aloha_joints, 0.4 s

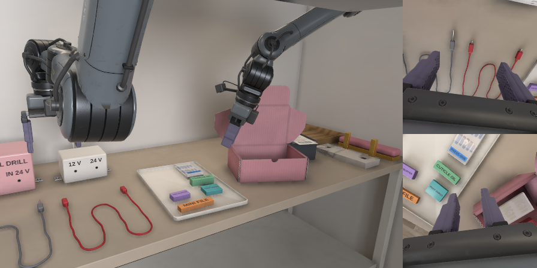R joints 80 44 -119 110 -38 -26 -75, 438 -159 129, 27 22 -94, 64 -77 1, 37. L joints 21 5 -3 84 25 -105 155, 542 295 155, 0 0 -100, -4 -100 0, 94. Torso joints 704. Base. Camera -241 382 380, 81 -53 -26, -54 -84 3
[0.367, 0.094, -0.057, 1.457, 0.429, -1.841, 2.707, 1.00, 1.395, 0.765, -2.072, 1.922, -0.659, -0.446, -1.301, 0.39, 0.704, 0.000, 0.000, 0.000]

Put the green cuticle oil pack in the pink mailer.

[0.366, 0.094, -0.056, 1.458, 0.429, -1.841, 2.707, 1.00, 1.391, 0.514, -2.136, 1.667, -0.579, -0.153, -1.774, 0.39, 0.705, 0.000, 0.000, 0.000]
